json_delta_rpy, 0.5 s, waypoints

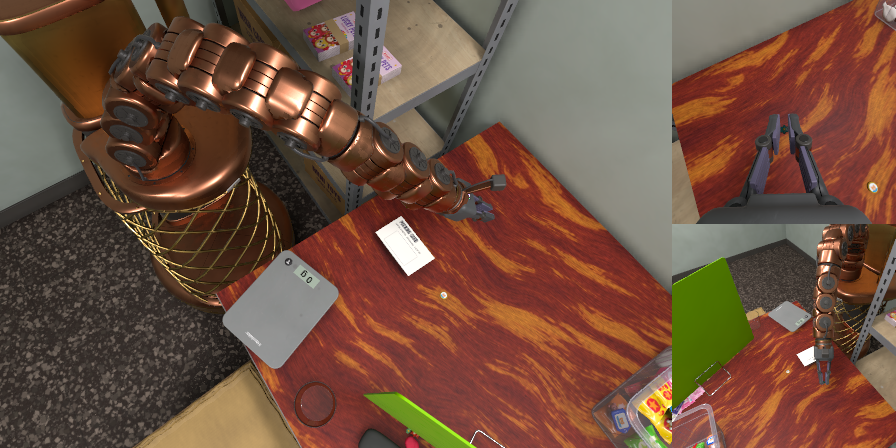R 602 534 111, 37 65 -67, 87 -50 -1, 10. Camera 724 61 914, -32 21 -92, 55 83 0

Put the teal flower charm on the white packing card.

{"arm": {"position": {"x": -26.7, "y": -78.4, "z": 9.5}, "rotation": {"roll": -3.3, "pitch": 1.3, "yaw": -31.7}, "grip": 0.08}}
